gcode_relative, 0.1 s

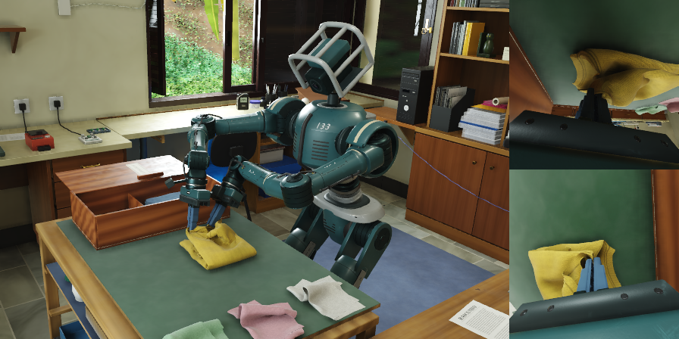R 544 -52 76, 20 17 -96, 3 -99 -17, 2. L 472 -50 73, 63 18 -75, -11 98 14, 3. Base. Camera 1239 1235 764, -55 -77 -32, -82 58 3

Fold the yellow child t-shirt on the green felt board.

T1 G91 G1 X0.0 Y0.0 Z0.0 A0.0 B0.0 C0.0 S1.5
T2 G91 G1 X0.0 Y0.0 Z0.0 A0.0 B0.0 C0.0 S2.2
